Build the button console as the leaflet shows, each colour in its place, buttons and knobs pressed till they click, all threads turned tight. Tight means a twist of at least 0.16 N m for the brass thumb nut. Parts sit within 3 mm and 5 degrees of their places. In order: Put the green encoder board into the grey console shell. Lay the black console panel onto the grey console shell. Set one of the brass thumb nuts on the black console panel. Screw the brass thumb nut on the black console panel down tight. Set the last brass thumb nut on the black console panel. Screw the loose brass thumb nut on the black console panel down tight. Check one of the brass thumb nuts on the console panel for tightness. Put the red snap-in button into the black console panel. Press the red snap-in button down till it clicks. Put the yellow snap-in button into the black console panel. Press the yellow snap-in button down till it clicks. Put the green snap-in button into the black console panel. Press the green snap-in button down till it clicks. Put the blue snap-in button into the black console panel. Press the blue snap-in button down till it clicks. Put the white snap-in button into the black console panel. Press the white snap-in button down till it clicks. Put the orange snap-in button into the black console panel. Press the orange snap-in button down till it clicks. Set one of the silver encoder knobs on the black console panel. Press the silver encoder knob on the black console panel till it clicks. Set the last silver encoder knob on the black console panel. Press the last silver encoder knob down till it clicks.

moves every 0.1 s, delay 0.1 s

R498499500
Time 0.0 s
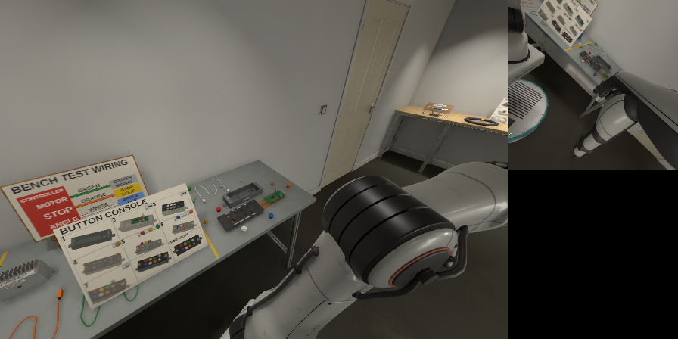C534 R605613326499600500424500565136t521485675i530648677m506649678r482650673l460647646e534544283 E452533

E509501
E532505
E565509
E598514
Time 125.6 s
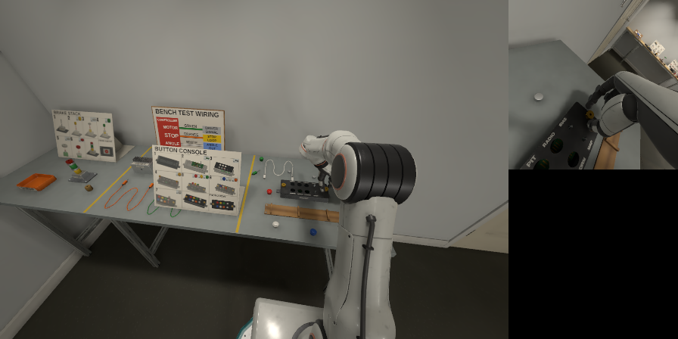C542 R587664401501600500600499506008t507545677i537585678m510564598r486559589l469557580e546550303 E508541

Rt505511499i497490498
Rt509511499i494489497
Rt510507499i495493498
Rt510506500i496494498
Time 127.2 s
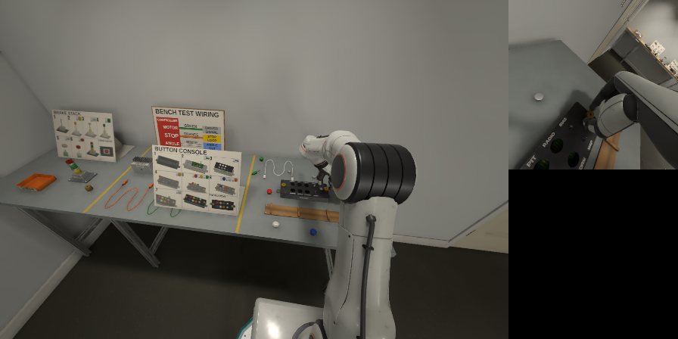C542 R587664401501600500600499506013t523542677i522588678m510564598r486559589l469557580e546550303 E508541

Rt484506500i515495500
Rt484509500i514492500
Rt492509500i507492500
Rt501510499i499491499
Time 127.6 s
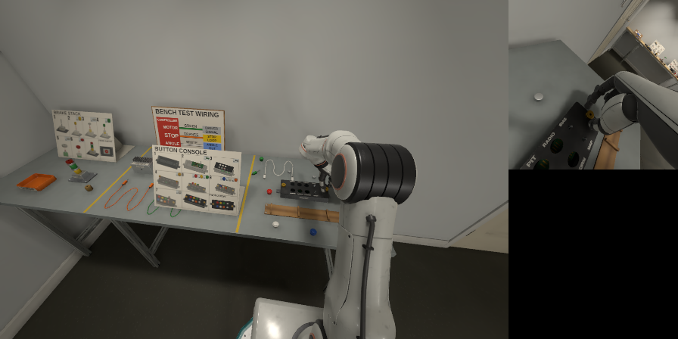C542 R587664401501600500600499506004t505548677i539583678m510564598r486559589l469557580e546550303 E508541

Rt508511498i494489497
Rt509510498i494489497
Rt510506500i496494498
Rt510505500i496494498
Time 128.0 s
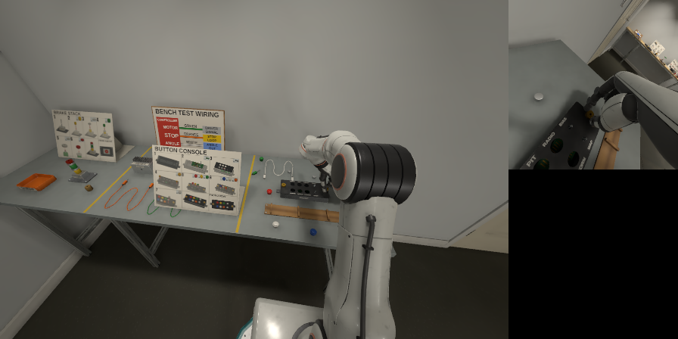C542 R587664401501600500600499506000t506553676i536577678m510564598r486559589l469557580e546550303 E508541

Rt511506499i495495497
Rt512506498i494494497
Rt514507497i494494496
Rt514508497i494493497
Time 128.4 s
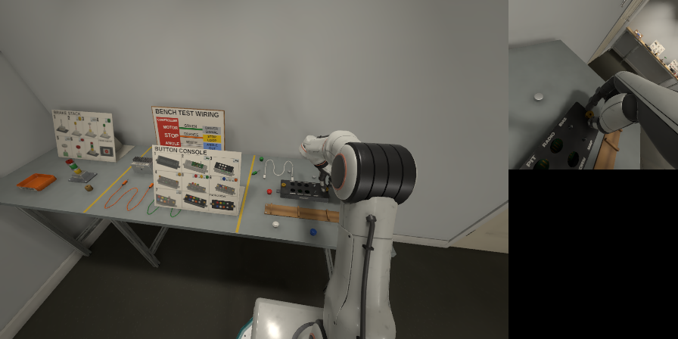C542 R587664401501600500600499506003t510548677i531581678m510564598r486559589l469557580e546550303 E508541

Rt513510497i494492497
Rt512512497
R500499500
Rt503499500i499503500
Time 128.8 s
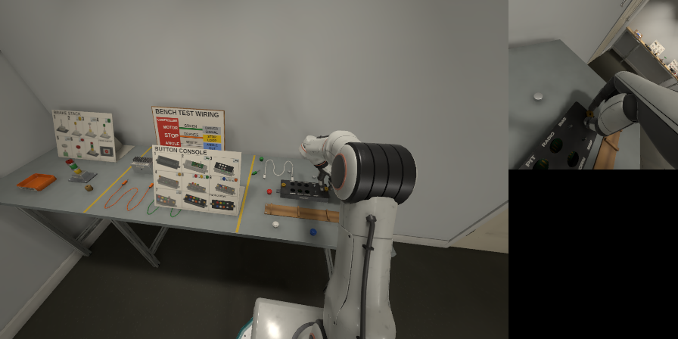C542 R587664401501600500600499506007t521545677i523584678m510564598r486559589l469557580e546550303 E508541

Rt502496500i499505500
Rt500496500i501505500
Rt493499499i507502500
Rt485503499i513497500
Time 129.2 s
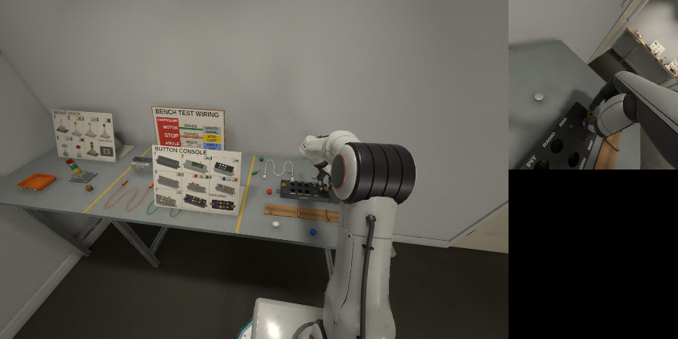C542 R587664401501600500600499506013t522542677i523588678m510564598r486559589l469557580e546550303 E508541

Rt483508500i515493500
Rt488509500i510492500
Rt498510500i502491499
Rt506511499i496490498
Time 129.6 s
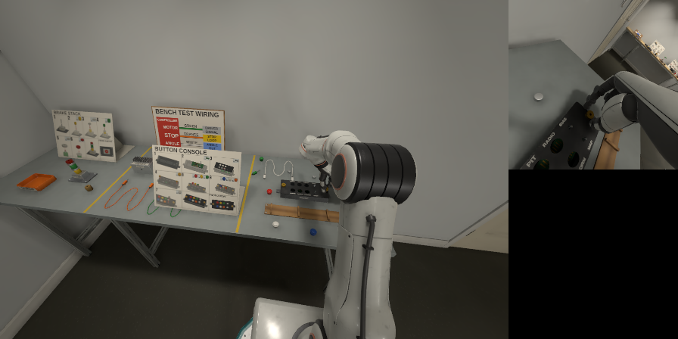C542 R587664401501600500600499506002t504550677i540581678m510564598r486559589l469557580e546550303 E508541

Rt510511499i494489497
Rt511507499i496493498
Rt511506499i496494497
Rt511506499i495494497
